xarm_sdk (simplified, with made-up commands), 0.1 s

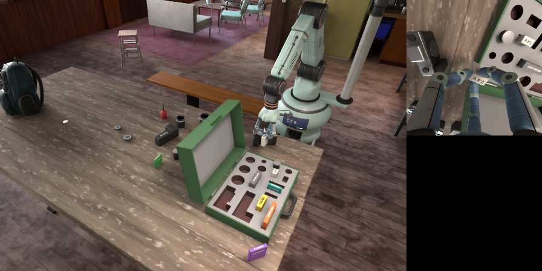R 441 -60 162, 4 4 -100, 99 -15 3, 17, tips 0 -14 145, 16 9 146, -15 9 146. Base. Camera 1474 195 921, -69 -40 -60, -51 86 1
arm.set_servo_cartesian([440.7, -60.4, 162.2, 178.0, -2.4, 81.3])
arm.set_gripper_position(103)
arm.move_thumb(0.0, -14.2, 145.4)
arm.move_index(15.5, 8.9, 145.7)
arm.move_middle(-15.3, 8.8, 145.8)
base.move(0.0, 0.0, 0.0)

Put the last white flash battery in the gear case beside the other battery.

arm.set_servo_cartesian([474.7, -9.5, 161.3, 178.1, -1.8, 83.4])
arm.set_gripper_position(14)
arm.move_thumb(0.0, -7.2, 142.3)
arm.move_index(2.1, 3.7, 139.6)
arm.move_middle(-1.5, 3.5, 138.8)
base.move(0.0, -0.1, 0.0)
